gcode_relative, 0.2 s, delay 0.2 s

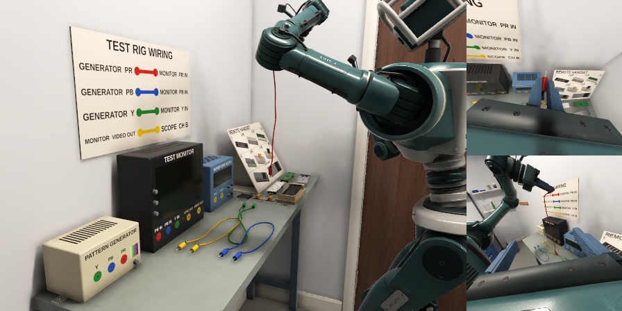R 380 -169 466, 28 96 -7, 96 -28 0, 110. L 506 94 542, 82 3 -58, 4 -100 1, 11. Base. Camera -154 1065 427, 63 -75 -19, -77 -64 1

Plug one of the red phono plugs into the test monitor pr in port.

T2 G91 G1 X0.0 Y0.0 Z0.0 A0.0 B0.0 C0.0 S0.3
